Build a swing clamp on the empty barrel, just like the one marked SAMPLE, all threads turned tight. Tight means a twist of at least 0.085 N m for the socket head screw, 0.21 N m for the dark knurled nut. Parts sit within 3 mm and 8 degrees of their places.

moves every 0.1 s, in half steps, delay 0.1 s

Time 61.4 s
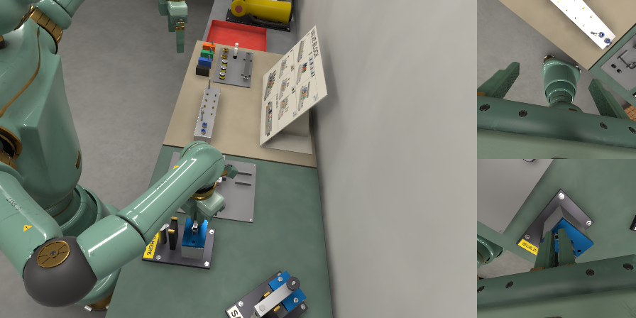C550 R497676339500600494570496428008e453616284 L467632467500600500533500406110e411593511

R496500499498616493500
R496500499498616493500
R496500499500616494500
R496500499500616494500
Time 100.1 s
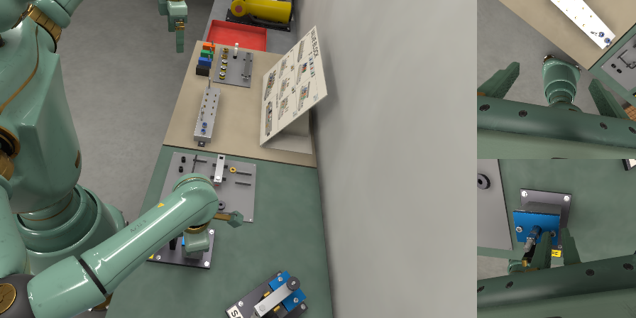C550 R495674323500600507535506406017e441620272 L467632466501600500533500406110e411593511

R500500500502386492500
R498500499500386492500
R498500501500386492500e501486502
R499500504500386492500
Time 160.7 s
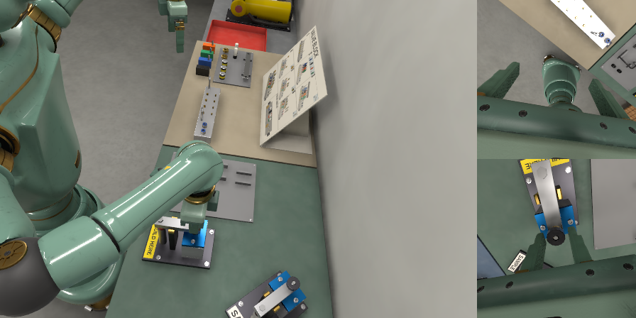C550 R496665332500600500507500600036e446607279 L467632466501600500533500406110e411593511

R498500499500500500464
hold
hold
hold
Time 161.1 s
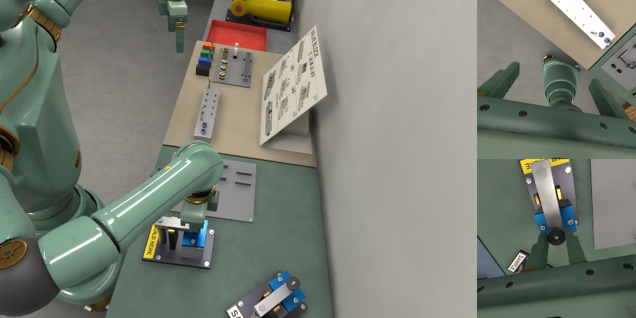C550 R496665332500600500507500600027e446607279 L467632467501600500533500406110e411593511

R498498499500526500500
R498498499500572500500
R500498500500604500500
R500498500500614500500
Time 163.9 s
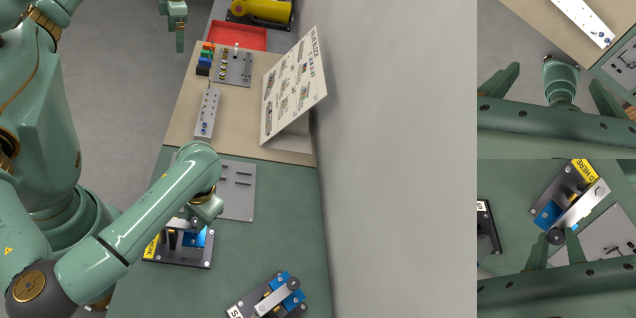C550 R496666332500600500427500568027e448621278 L467632466501600500533500406110e411593511

R498498499
hold
hold
R498498499500500500510
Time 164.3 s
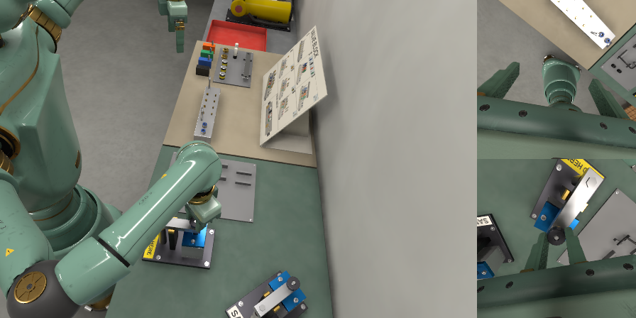C550 R496666332501600500435500576027e448622278 L467632466501600500533500406110e411593511

R500498500500500500509
hold
R498500501
R498500501500494500500
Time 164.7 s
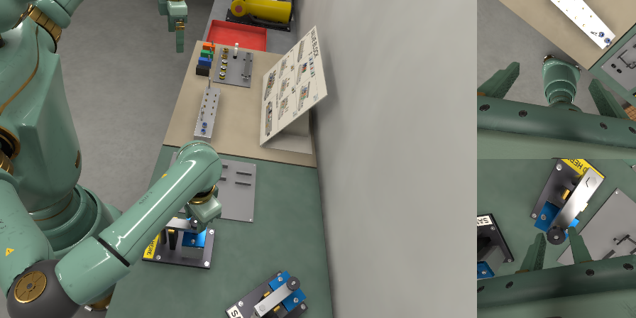C550 R496665332501600500435500576036e448622278 L467632467501600500533500406110e411593511

R498500499500458500500
R500498500500414500500
R500498500500390500500
R498500499500384500500
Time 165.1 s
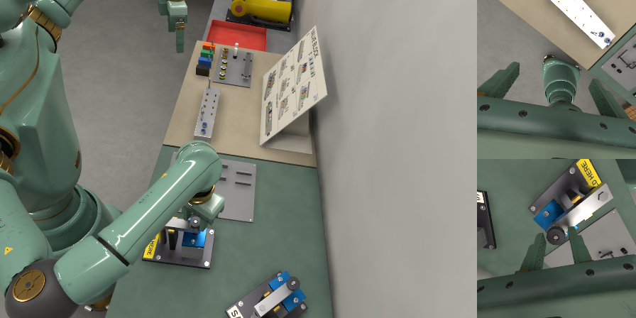C550 R496666332501600500410500544036e448621278 L467632466501600500533500406110e411593511

R498498499500384500500
R498498499500384500500e496480499
R500498500500386500500
R500498500500386500500
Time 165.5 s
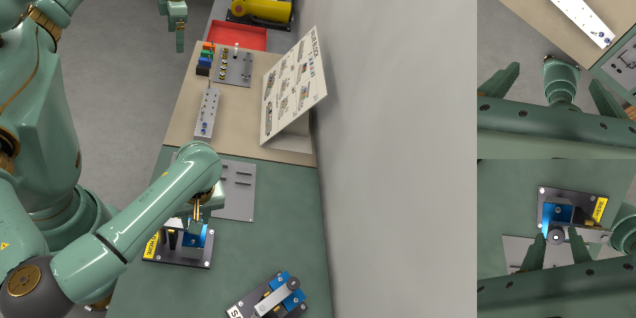C550 R496666332500600500408500461036e447618278 L467632466501600500533500406110e411593511

R500500500500384500500
R498500499500384500500
R498498499502384501500
R498498499502386501500
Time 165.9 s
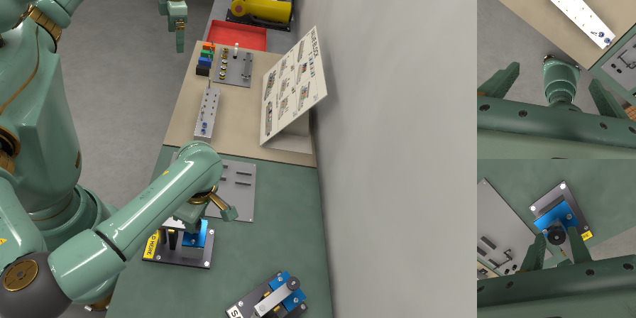C550 R496666332500600500468500405036e447615278 L467632466501600500533500406110e411593511

R500498500500386500500
R500500500501384498500
R500498500501384498500
R498498499500384500500
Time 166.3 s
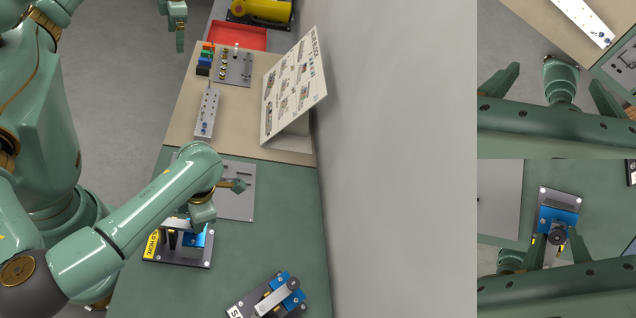C550 R496666332501600500549500413036e447613278 L467632467501600500533500406110e411593511

R498498499500384500500e499484502
R500500500500386500500
R500500500502386501500
R498500499502384501500
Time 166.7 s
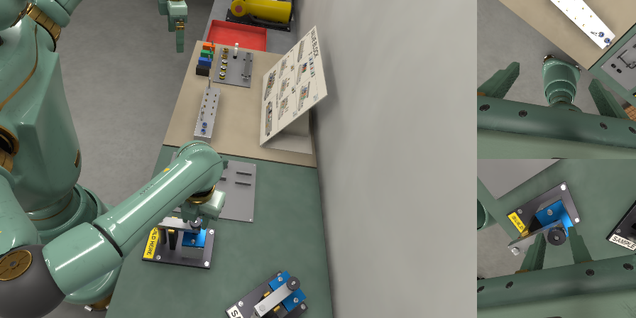C550 R496666332500600500598500479036e446611278 L467631466501600500533500406110e411592511

R500498500500384500500
R498498499500384500500
R498498499500386500500
R498498499500386500500
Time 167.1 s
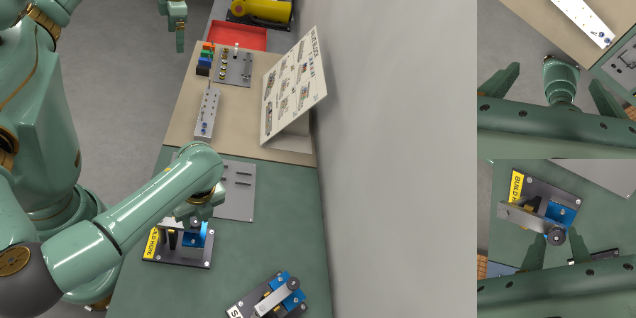C550 R496666332500600501580500560036e446609279 L467632467500600500533500406110e411592511

R500500500500384500500
R500500500500388500464
R498498499500428500500
R498498499500472500500
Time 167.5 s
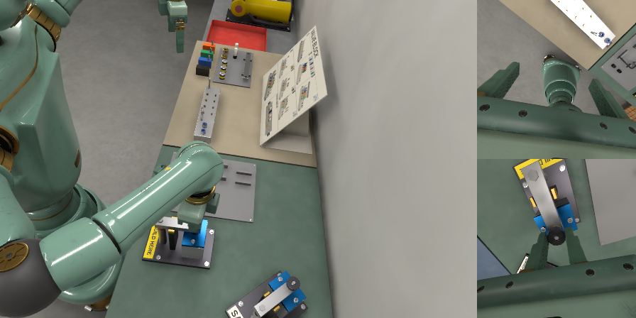C550 R496666332500600500510500599027e446607279 L467632467500600500533500406110e411592511

hold
R500498500500506500500
R500498500500542500500e499496502
R498498499500586500500
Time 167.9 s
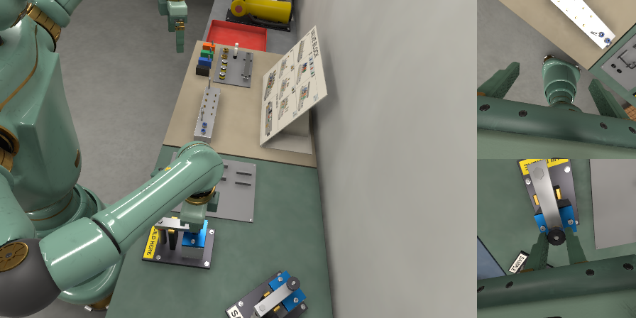C550 R496666332500600500513500599027e446607279 L467631466501600500533500406110e411592511

R498498499500610500500
R500498500500614500500
R498498499500616500500
R498498501500616500500
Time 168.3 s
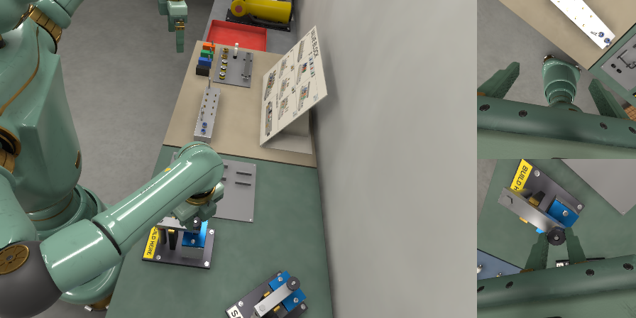C550 R496666332500600501579500561027e446608279 L467631466501600500533500406110e411593511

R498498501500616500500
R498498499500616500500
R498498499500616500500
R500498500499614502500e502502501
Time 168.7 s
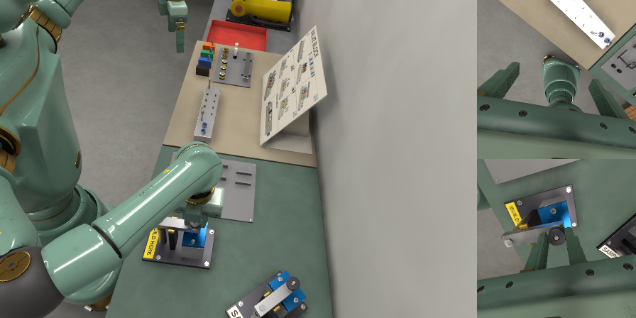C550 R496666332501600501596500471027e446612278 L467632466501600500533500406110e411593511

R499498502499614502500
R498498501500616500500
R498498501500616500500
R498498499500616500500
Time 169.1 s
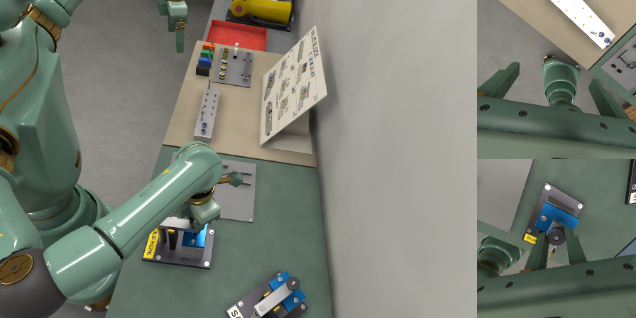C550 R496666332501600501551500414027e446612278 L467632466500600500533500406110e411593511

R498498499499616502500
R498498499500616500500
R499498502500616500500
R499498502500614500500
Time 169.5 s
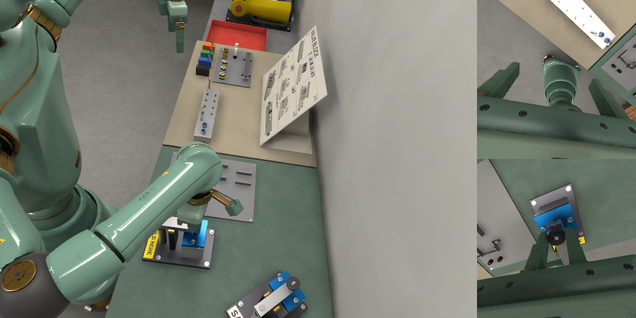C550 R496666332501600501459501409027e447616278 L467632466501600500533500406110e411593511

R498498501499614502500
R498498499499616502500e502506501
R498498499500616500500
R498498499500616500500
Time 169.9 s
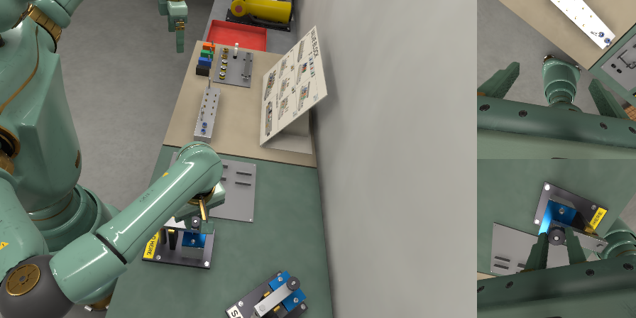C550 R496666332500600501408501460027e447617278 L467632467501600500533500406110e411593511

R498498499499616502500
R498498501499616502500
R499498502499614502500
R498498501500610500500
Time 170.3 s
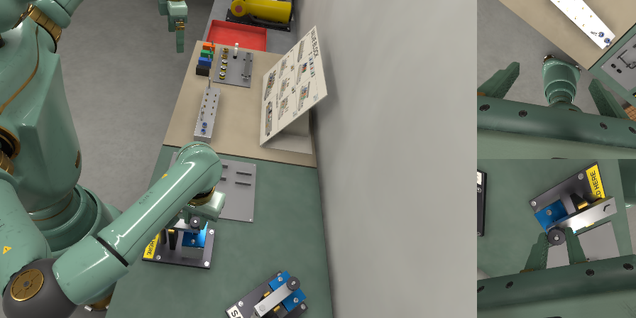C550 R496666332500600500409500542027e448620278 L467631466501600500533500406110e411593511

R498498499500574500500
hold
hold
R499498502500500500500
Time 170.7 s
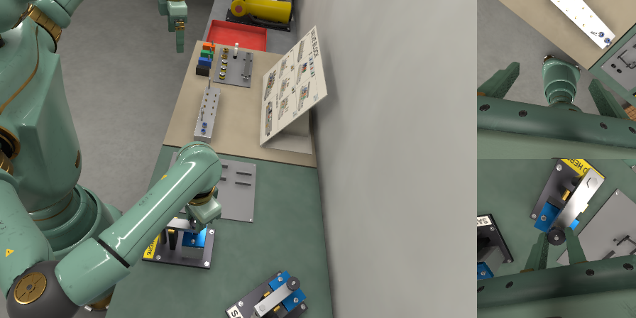C550 R496666332500600501435500576027e448622278 L467632466501600500533500406110e411593511

hold
hold
R498498499500500500510
R498498499500500500509
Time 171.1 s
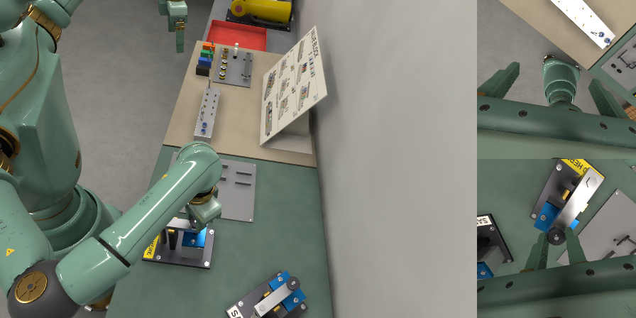C550 R496666332500600500435500576027e448622278 L467632466501600500533500406110e411593511

hold
hold
R498500499500490500500
R498500499500448500500
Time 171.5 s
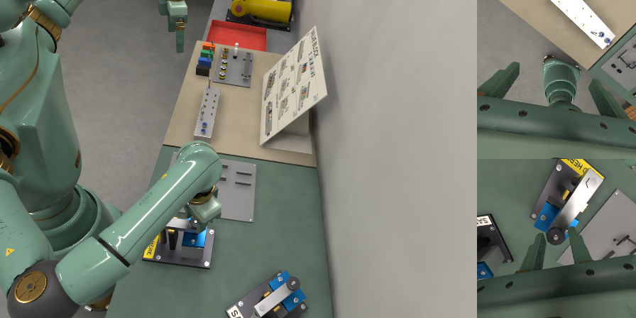C550 R496666332500600500434500576036e448622278 L467632467501600500533500406110e411593511

R500500500500408500500
R500498500500388500500
R498498499500384500500e499480502
R500498500500384500500
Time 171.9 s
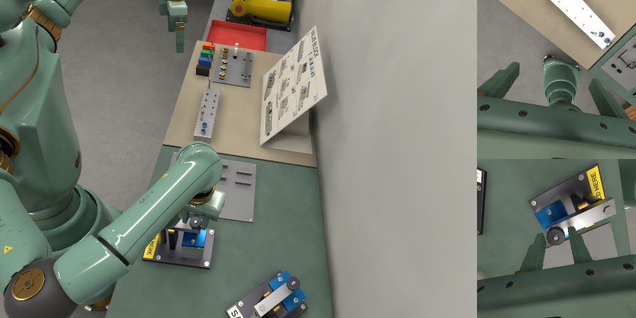C550 R496666332500600500402500520036e448621278 L467632467501600500533500406110e411593511

R500498500502386501500
R498498499502386501500
R498500499500384500500
R498498499501384498500
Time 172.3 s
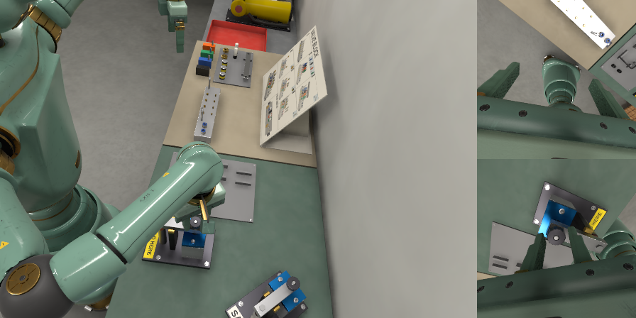C550 R496666332500600501420500440036e447617278 L467632467501600500533500406110e411593511

R500498500501384498500
R500498500500386500500
R500500500500386500500
R498500499500384500500e496484499
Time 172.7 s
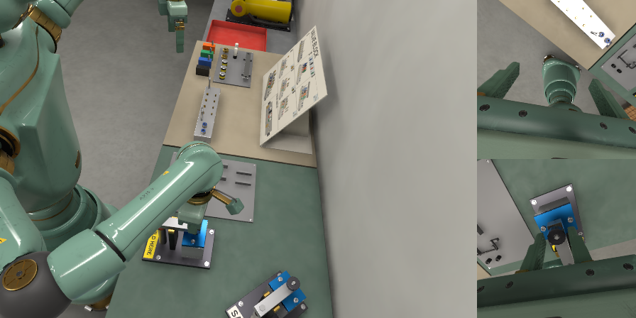C550 R496666332500600500492500400036e447615278 L467632466501600500533500406110e411593511

R498498499500384500500
R498498499500384500500
R500498500502386501500
R500498500502386501500
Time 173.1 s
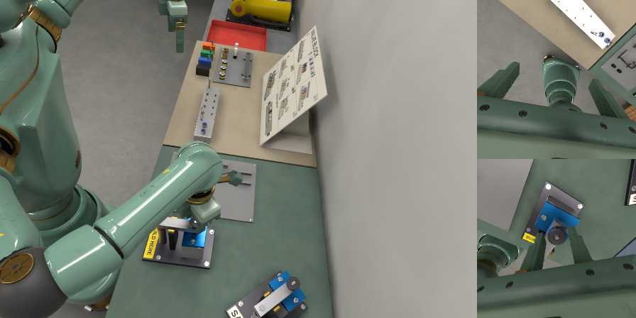C550 R496666332500600500570500428036e447612278 L467632467501600500533500406110e411593511

R500500500500384500500
R498500499500384500500
R498498499500384500500
R498498499502384501500
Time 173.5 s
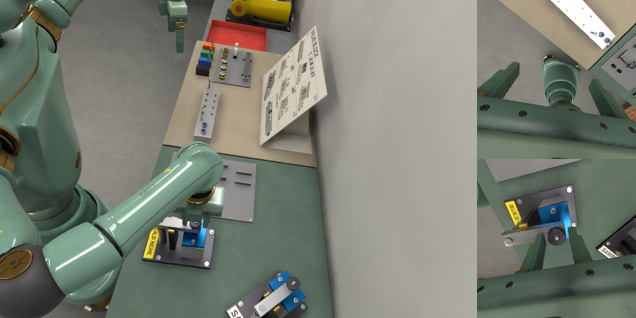C550 R496666332500600500600500504036e446611278 L467632467501600500533500406110e411593511

R500498500502386501500e497482503
R500500500500386500500
R499498502501384498500
R498500499500384500500
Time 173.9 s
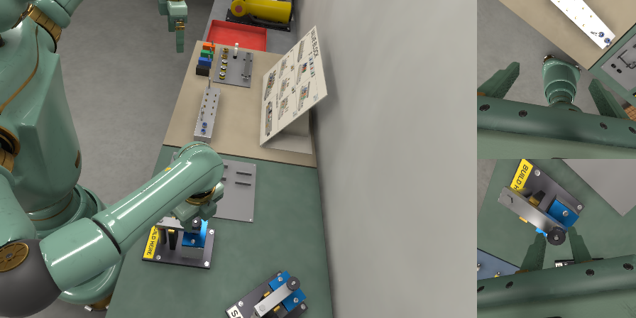C550 R496666332500600500563500578036e446608279 L467632467501600500533500406110e411593511

R498498499500396500464
R498498499500436500500
hold
hold
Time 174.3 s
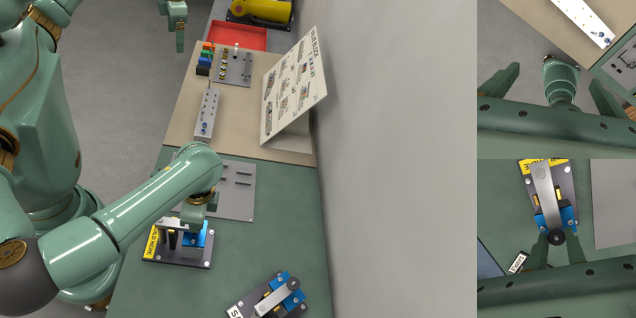C550 R496666332500600500508499600027e446606279 L467632467500600500533500406110e411593511

R500498500500512500500
R500498500500552500500
R498498499500592500500
R498498499500612500500
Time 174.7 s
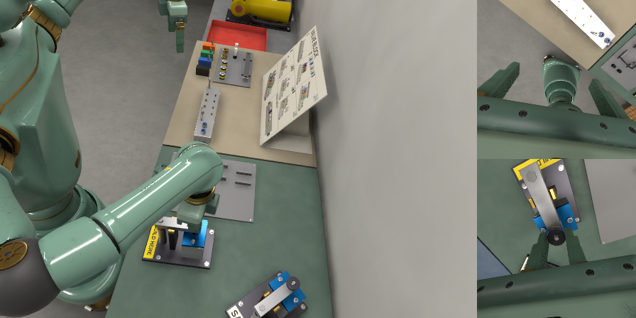C550 R496666332500600500532499595027e446607279 L467632466501600500533500406110e411593511

R498498499500616500500
R500500500500616500500
R498500501500614500500
R498500499500614500500
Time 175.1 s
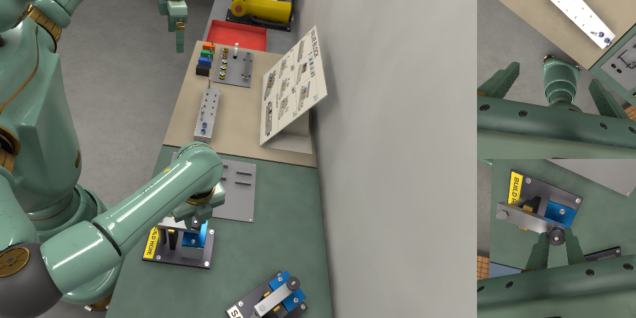C550 R496666332500600500592499539025e446609278 L467631467501600500533500406110e411593511

R498500499500616500500e502506501
R500500500500616500500
R498500499500616500500
R498500499500616500500
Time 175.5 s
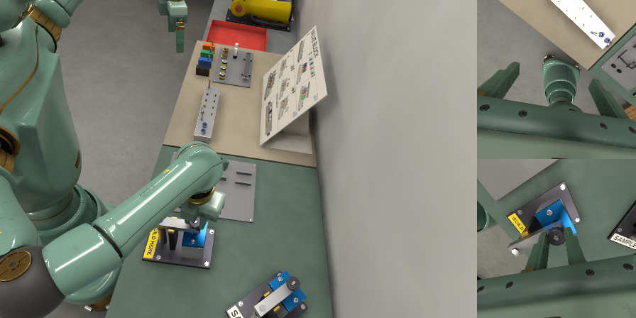C550 R496666332501600500590500457025e446611278 L467632467501600500533500406110e411593511

R498500499499616502500
R498500501499614502500
R498500501500616500500
R498500501500616500500e502506501
